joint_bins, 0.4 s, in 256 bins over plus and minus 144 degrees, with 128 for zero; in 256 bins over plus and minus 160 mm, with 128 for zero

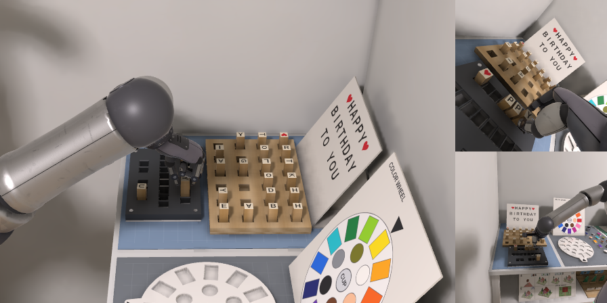R joints 134 32 43 122 -103 -72 121, 472 -122 49, 0 0 -100, 79 -61 0, 5, tips 13 26 105, 13 51 106, 6 37 56, -8 35 50. Torso joints 647. Base. Camera -194 -986 927, 53 60 -60, 77 -64 4

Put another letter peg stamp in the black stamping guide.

127 128 128 128 127 128 129 0 128 128 128 128 128 128 128 128 128 128 128 128 128 128 128 128
